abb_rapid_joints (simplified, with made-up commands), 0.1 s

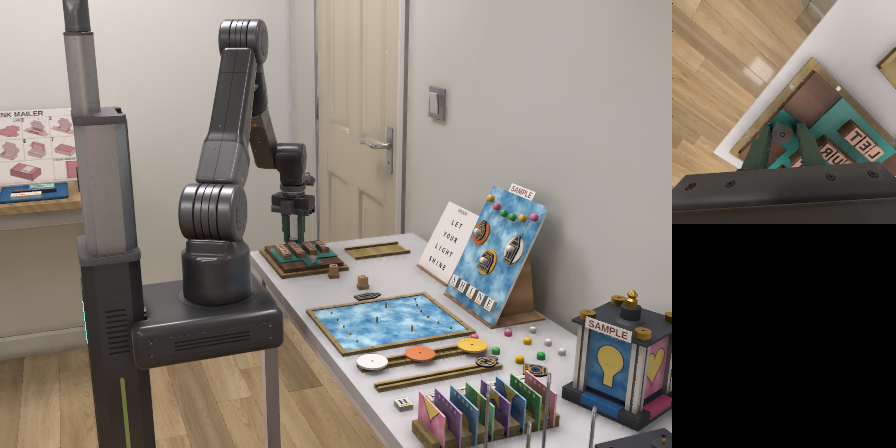R joints -61 47 92 0 41 -165, 348 386 42, 0 0 -100, 72 -70 0, 31. Torso joints 463. Base. Camera -217 -1478 653, 33 90 -28, 94 -35 -1
MoveAbsJ [-60.9,47.1,92.4,0.2,40.6,-164.9], v10, fine, tool0;
g_MoveTo 31.4;
Set_torso [462.6];
Set_base [0.0,0.0,0.0];

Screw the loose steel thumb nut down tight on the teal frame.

MoveAbsJ [-61.0,47.1,92.5,0.0,40.7,-167.2], v10, fine, tool0;
g_MoveTo 0.4;
Set_base [0.0,0.1,0.0];
